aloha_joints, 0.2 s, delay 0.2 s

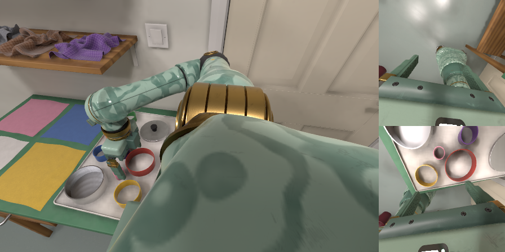R joints 4 77 -14 133 105 -108 80, 297 -360 972, -1 0 -100, -1 -100 0, 110. L joints 32 45 -39 135 120 -150 125, 321 218 974, 1 -1 -100, 0 -100 1, 110. Torso joints 395. Base. Head -80 45. Camera 61 -80 1434, 12 -70 -71, -98 -17 0
[0.559, 0.786, -0.687, 2.349, 2.096, -2.620, 2.185, 1.00, 0.066, 1.340, -0.241, 2.325, 1.836, -1.884, 1.395, 1.00, 0.395, 0.000, 0.000, 0.000, -1.396, 0.787]

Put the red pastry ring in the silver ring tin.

[0.558, 0.786, -0.686, 2.348, 2.096, -2.620, 2.184, 1.00, 0.069, 1.338, -0.244, 2.325, 1.837, -1.887, 1.397, 1.00, 0.394, -0.029, -0.055, 0.076, -1.395, 0.787]
